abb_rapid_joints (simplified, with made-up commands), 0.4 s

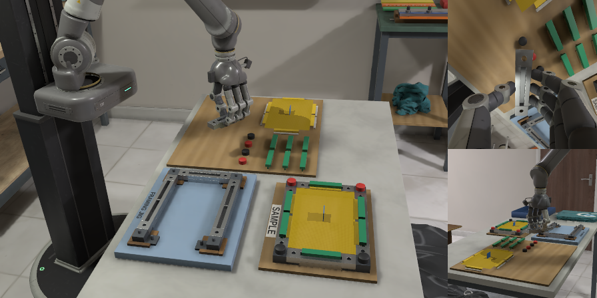R joints -35 22 -18 117 -6 48 21, 510 142 128, 3 -4 -100, 93 -35 4, 24, tips 0 -24 175, 30 23 178, 0 23 178, -30 24 178. Torso joints 735. Camera 1164 -1023 782, -43 75 -50, 88 48 -5
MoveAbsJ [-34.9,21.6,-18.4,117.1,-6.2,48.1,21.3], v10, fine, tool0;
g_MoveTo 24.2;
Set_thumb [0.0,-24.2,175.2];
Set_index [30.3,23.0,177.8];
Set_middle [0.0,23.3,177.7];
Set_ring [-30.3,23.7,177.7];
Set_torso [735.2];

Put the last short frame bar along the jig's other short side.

MoveAbsJ [-24.8,23.0,-23.5,115.9,-4.4,49.1,19.3], v400, fine, tool0;
g_MoveTo 9.3;
Set_thumb [0.0,-4.6,167.4];
Set_index [30.3,11.3,174.0];
Set_middle [0.0,13.1,174.0];
Set_ring [-30.3,13.0,174.6];
